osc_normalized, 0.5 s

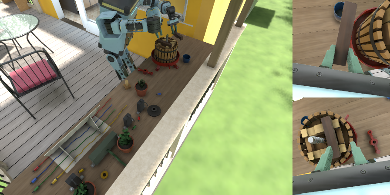R 356 10 338, 40 -16 -90, -38 -92 -1, 44. L 467 270 245, 36 -31 -88, -65 -76 0, 29. Base. Camera 601 -1367 1168, -16 60 -78, 97 26 0

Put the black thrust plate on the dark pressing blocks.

[0.122, -0.728, -0.080, -0.018, -0.026, -0.448, -0.28, -0.258, -0.550, 0.418, 0.000, 0.005, 0.363, 1.00, 0.000, 0.000, 0.000]
